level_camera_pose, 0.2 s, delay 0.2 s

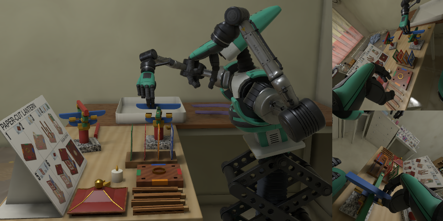R -67 312 1534, 2 100 -2, -6 -2 -100, 11, tips 15 32 124, 24 57 126, 7 58 125, -9 38 58, -21 40 52. L 112 162 1099, 0 100 1, 86 0 -51, 30, tips 15 -24 124, 23 -69 126, 6 -69 125, -10 -40 66, -21 -39 60. Base. Camera 498, 0 22 98, 100 0 0
R483578634502600498494498400011t500500500i500500500m500500500r500500500l500500500 L528541525500600501586500449030t500500500i500500500m500500500r500500500l500500500 B500500500

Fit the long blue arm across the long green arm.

R483580634503600497494498400000t502519494i498490496m499492496 L528541525500600500586500449030r500501499
